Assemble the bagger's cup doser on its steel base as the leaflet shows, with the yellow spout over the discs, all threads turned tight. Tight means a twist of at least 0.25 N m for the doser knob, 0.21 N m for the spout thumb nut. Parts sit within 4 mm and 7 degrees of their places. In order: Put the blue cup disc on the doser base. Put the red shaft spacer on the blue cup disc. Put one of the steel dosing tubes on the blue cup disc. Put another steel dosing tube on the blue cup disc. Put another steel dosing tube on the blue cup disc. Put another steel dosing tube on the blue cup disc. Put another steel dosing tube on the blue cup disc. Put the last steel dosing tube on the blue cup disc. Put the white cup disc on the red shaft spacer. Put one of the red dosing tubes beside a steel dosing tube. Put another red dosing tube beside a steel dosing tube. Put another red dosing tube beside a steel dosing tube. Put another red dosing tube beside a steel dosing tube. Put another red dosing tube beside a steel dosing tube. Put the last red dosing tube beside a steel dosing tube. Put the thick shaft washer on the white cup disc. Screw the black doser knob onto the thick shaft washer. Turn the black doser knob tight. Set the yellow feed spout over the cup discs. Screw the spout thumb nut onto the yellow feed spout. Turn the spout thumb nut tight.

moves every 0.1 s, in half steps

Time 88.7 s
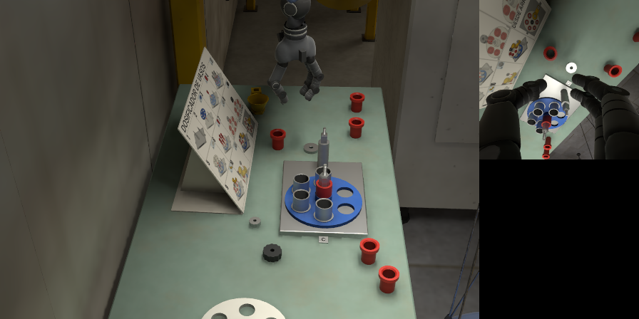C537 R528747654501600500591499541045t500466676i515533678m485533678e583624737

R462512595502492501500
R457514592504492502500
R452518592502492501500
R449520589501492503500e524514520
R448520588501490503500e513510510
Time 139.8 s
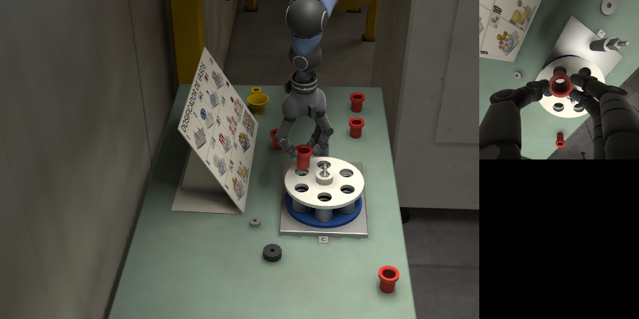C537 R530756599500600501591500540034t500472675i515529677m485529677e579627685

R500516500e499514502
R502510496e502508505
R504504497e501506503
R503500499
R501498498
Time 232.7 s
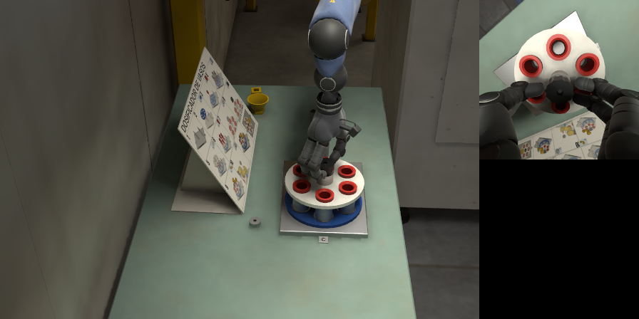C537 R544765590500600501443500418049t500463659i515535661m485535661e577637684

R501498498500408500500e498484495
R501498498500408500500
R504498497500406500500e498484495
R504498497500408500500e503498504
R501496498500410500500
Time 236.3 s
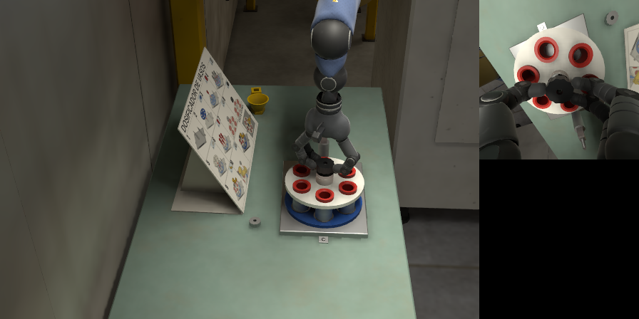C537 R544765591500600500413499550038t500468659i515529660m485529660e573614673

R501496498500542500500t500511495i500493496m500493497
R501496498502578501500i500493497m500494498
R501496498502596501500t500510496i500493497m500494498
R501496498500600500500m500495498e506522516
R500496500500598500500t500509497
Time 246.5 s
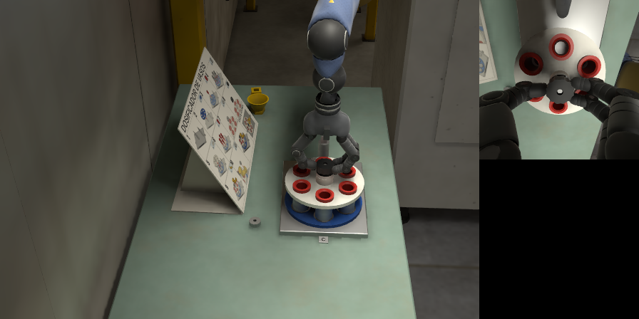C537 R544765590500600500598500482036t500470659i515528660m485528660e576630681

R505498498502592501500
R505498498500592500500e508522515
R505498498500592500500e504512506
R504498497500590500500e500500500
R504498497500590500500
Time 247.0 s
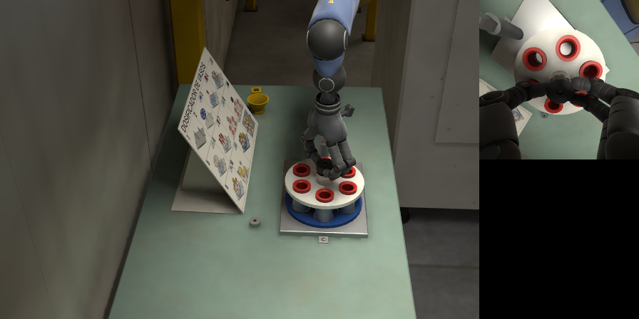C537 R544765591500600501549501413036t500470659i515529660m485528660e576633682

R504498497500592500500e506516510
R504498497500592500500
R504498497502592501500
R502498496502594501500e503518508
R502498496500594500500
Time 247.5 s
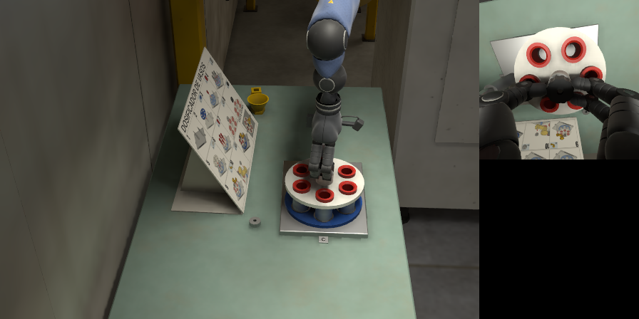C537 R544765591500600501464501407036t500470659i515529660m485528660e577638684

R502498496499594502500e508520511
R502498496501592503500
R502498496500592500500e506518507
R500498496500594500500
R499498497500594500500
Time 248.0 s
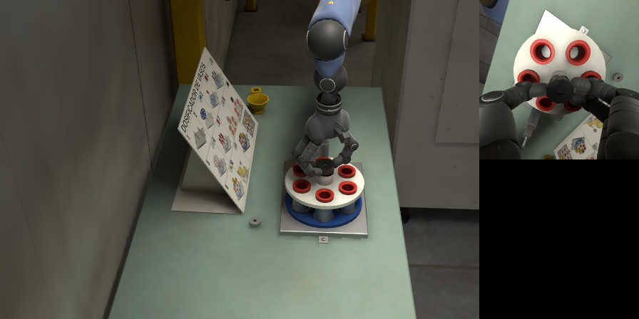C537 R544765590499600501405500470036t500470659i515528660m485528660e578642685

R501498498500582500500
R501498498500546500500
Re500496500
hold
hold
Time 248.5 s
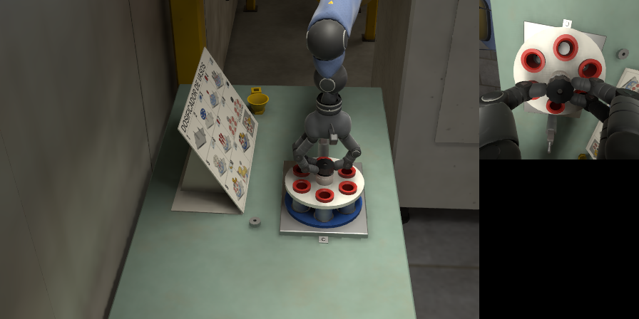C537 R545765590500600500400500499036t500470659i515529660m485528660e579645686

R501498498500500500500
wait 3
Rt500505498i500497499m500497499e501492503
R499498497502496501500t500502500i500499500m500499500
Rt500499500i500501500m500501500e494478493
R501498498500490500500t500498500i500502500m500502500e496472494
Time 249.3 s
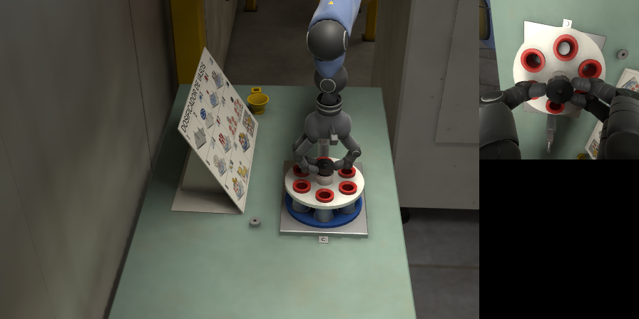C537 R544765590499600501400499498037t500469659i515529660m485528660e578642685

R501496498500458500500t500497500i500504500m500504500e499476497
R501498498500424500500t500496500i500505500m500505500
R503498499501410498500t500496501i500504501m500505501e499490497
R501494498500406500500i500503501e498480495
R502498496500406500500
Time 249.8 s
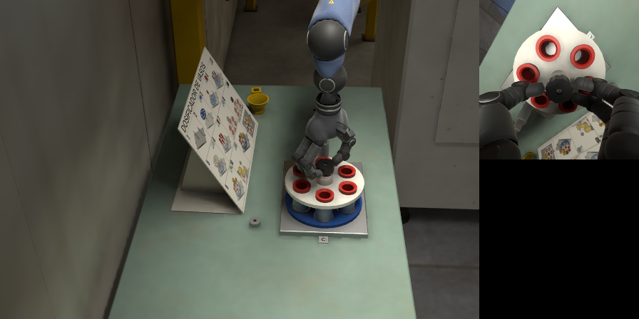C537 R544765590499600501422500437048t500464660i515534661m485534661e577636683

R502498496500408500500
R503498499500408500500
R503496499500408500500
R501496498501410498500t500501500
R502496496501410498500
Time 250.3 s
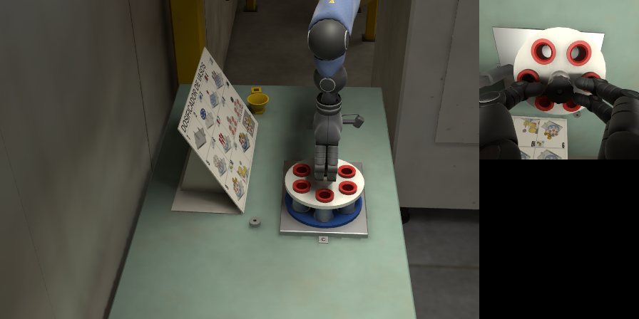C537 R544765591500600501499501400049t500463660i515535661m485535661e576633682

R502498496500408500500
R502498496500408500500e499484497
R503498499500408500500
R501496498500408500500e497482492
R503498499500406500500
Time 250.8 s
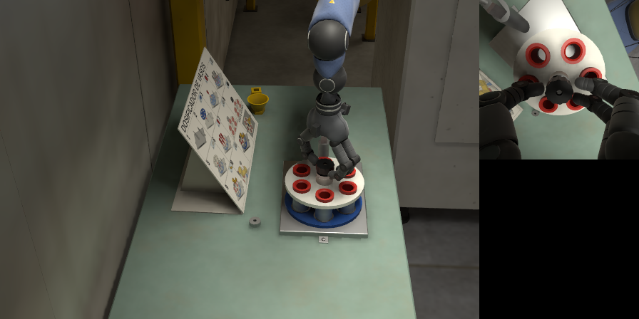C537 R544765590500600501577500436048t500464660i515535661m485535661e575628680

R502496496500406500500e497482492
R502498496500408500500
R502496496500408500500e500482496
R503498499500406500500
R501496498500404500500e499480493
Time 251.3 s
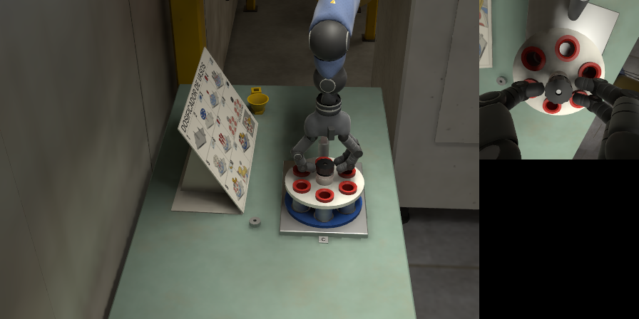C537 R544765591500600501598500519048t500464660i515535661m485535661e574623678

R502496496500404500500
R503498499500404500500e498476490
R501498498500402500500
R501496498500402500500
R502496496500404500500e496484489
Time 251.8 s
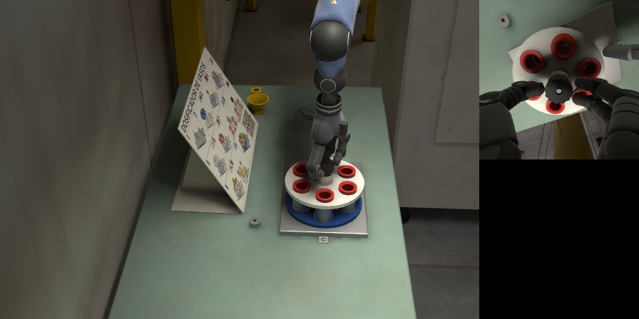C537 R544765590500600501543499590048t500464660i515535661m485535661e573617674

R501498498500404500500
R502498496500402500500e497478488
R504498497500402500500
R502496496500402500500e498476486
R501496498500404500500
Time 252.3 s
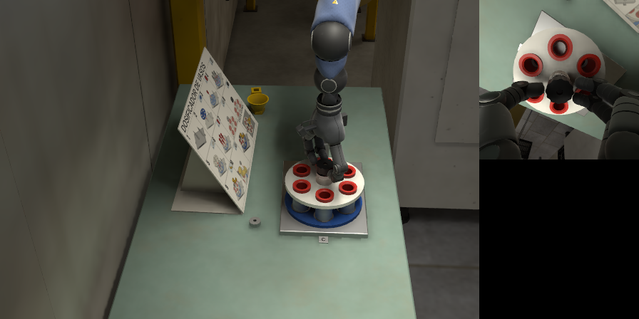C537 R544765590499600501453499588048t500464660i515535661m485535661e571610669

R501496498500404500500e498478486
R503498499500418500500
R502498496500456500500
hold
hold
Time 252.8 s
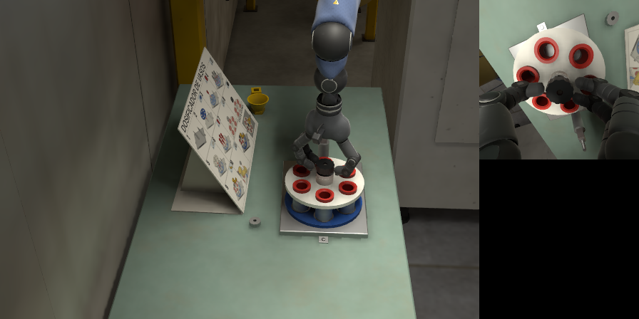C537 R544765590499600501413499549048t500464660i515535661m485535661e571606666

Rt500502499i500498499m500498499e503512512
R503498499500502500500t500504499i500495499m500495499e505520518
Rt500504499e505526522
R501498498500502500500i500495500m500495500e505528522
Rt500502499i500499500m500499500e506524520
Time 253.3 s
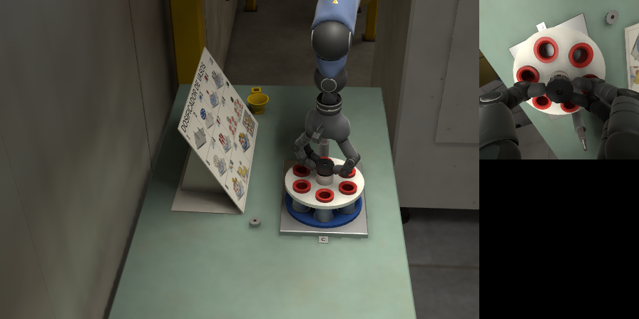C537 R544765591499600501414499551040t500467659i515530660m485530660e572610670

R502498496500508500500t500505498i500498499m500498499e507534523
R502496496500542500500t500510497i500495498m500495498e508548530
R501496498500576500500t500513495i500492497m500492497
R500498500500592500500i500492497
R500498500502596501500i500492497
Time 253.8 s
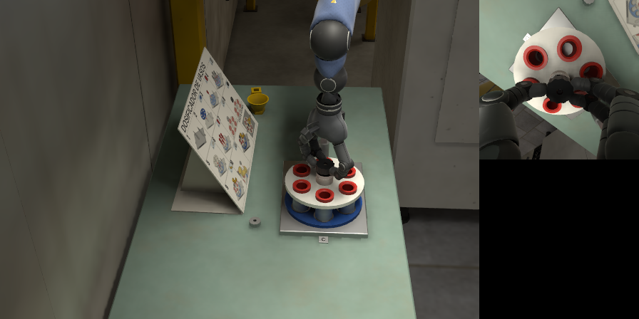C537 R544765590500600500447500585036t500470659i515529660m485528659e574619676

R500498500502598501500t500510496m500494498e505522513
R500498500500598500500i500493497m500495498
R500498500500598500500t500509497i500494498
R502498501500598500500t500508497m500496499e507522514
R502498501500598500500i500495498
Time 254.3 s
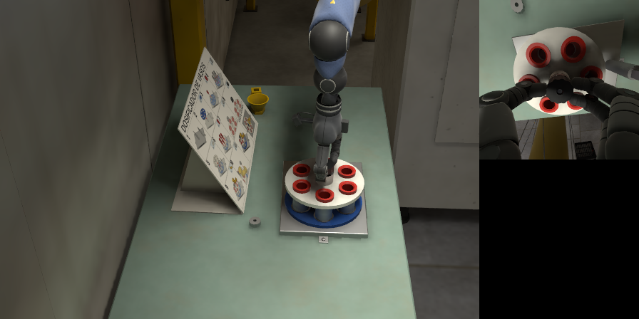C537 R544765590499600501536500593036t500470659i515528660m485528659e574625679

R502498501500598500500
R502498501500596500500t500508497m500497499e506522511
R504498502500596500500t500507497
R504498502500594500500i500496499
R504498502500592500500e506518510
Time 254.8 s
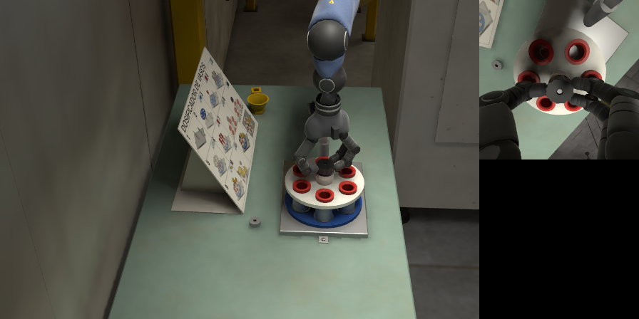C537 R544765590500600500596500528036t500470659i515528660m485528660e576632682

R504498500502594501500
R504498500502594501500
R504498500500590500500e506506510
R504498500500590500500e503498504
R505498498500590500500
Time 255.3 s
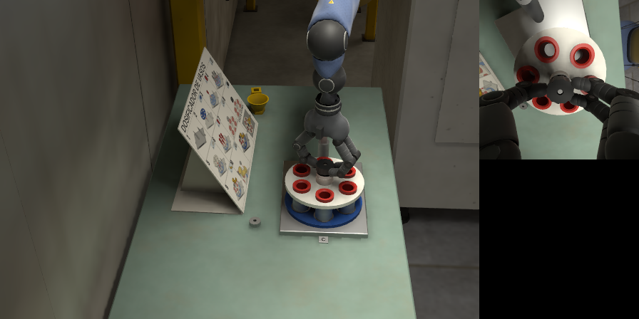C537 R544765590500600501583501444036t500470659i515529660m485528660e576634682

R505498498500592500500
R505498498500594500500e506518510
R505498498502594501500
R504498497502592501500
R504498497500592500500e506520507
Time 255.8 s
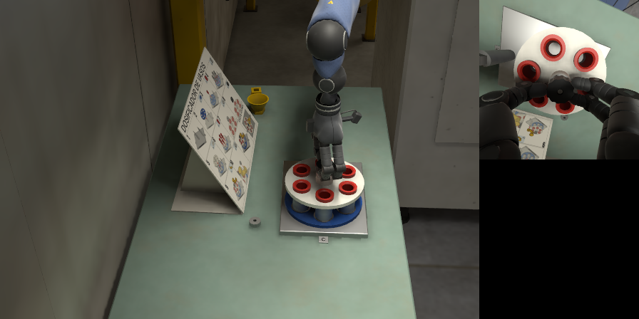C537 R544765591500600501509501400036t500470659i515529660m485528660e577639684

R504498497500592500500
R504498497502594501500
R504498497502594501500
R502498496502592501500
R501498498502592501500e502508505
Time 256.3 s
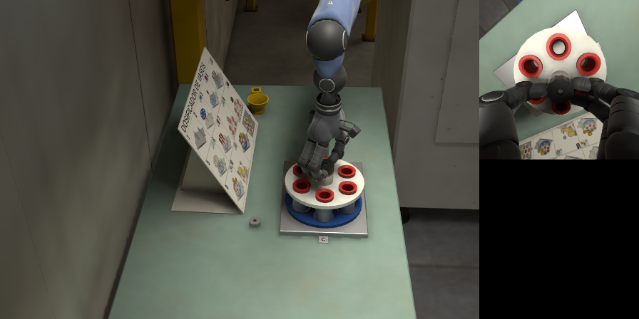C537 R544765591500600501429500430036t500470659i515529660m485528660e578644686

R501498498500594500500
R499498497500594500500
R499498497500584500500
R501498498502550501500
Re497494501
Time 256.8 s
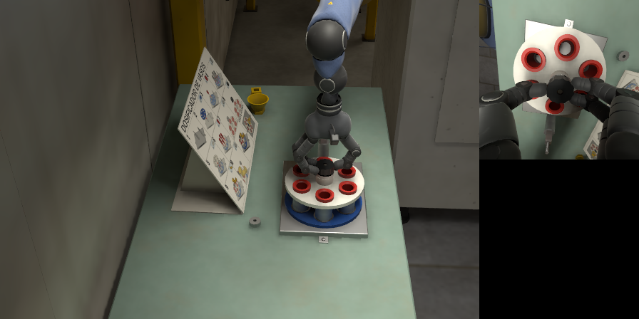C537 R545765590499600501400499497036t500470659i515529660m485528660e579648687

hold
hold
R501498498500500500500
hold
hold
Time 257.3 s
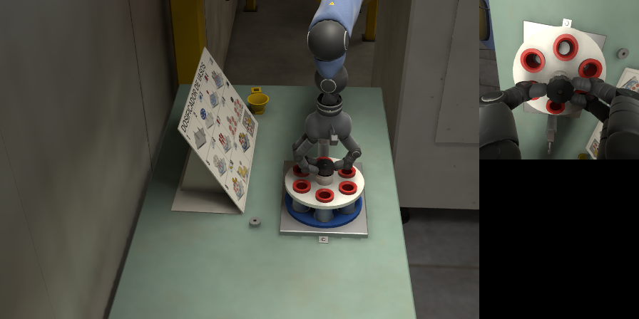C537 R545765590499600501400499499036t500470658i515529660m485528659e579647686

hold
R501498498500500500500
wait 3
R501498498500498500500t500506498e501492503
R498498499501496498500t500503499i500498499m500498499e497482496
R498498499501496498500t500499500i500501500m500501500e496480494
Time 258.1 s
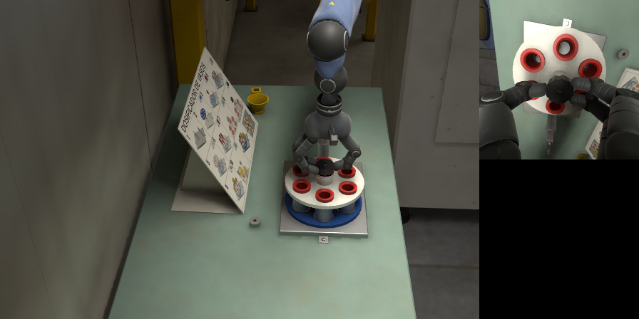C537 R544766590499600501400499498036t500469658i515529660m485528659e578644686

R501496498500490500500t500498500i500502500m500502500e499478497
R501496498500458500500t500497500i500504500m500504500e500478500
R501496498500424500500t500497500i500504500m500505500
R503498499500408500500t500496501i500504501m500505501e501488498
R501496498500406500500
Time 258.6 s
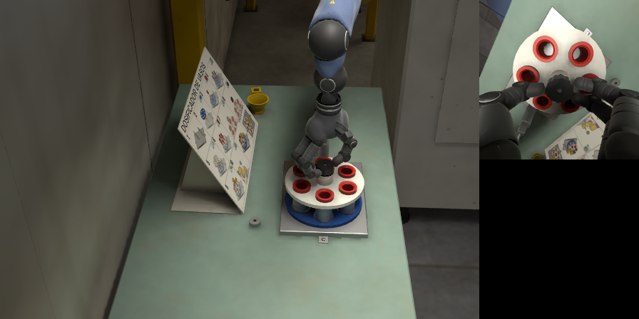C537 R544765591499600501417500444047t500464659i515534660m485534660e578639685

R502498496501406498500e497482496
R502496496501406498500
R502496496500408500500e499482497
R504498497500410500500
R503498499500410500500
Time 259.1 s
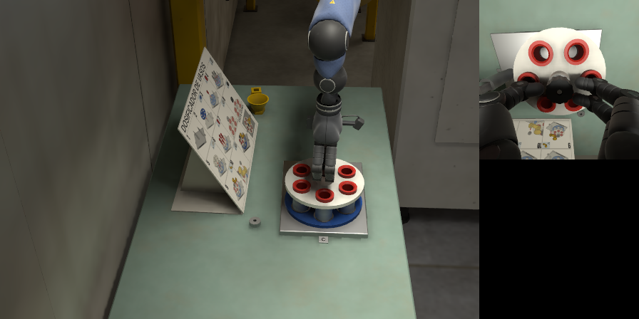C537 R544765590500600501491501400049t500463660i515534661m485534660e576634683

R501498498500410500500e504504506
R501496498500408500500
R501496498500408500500
R502496496500406500500e498484495
R502498496500406500500
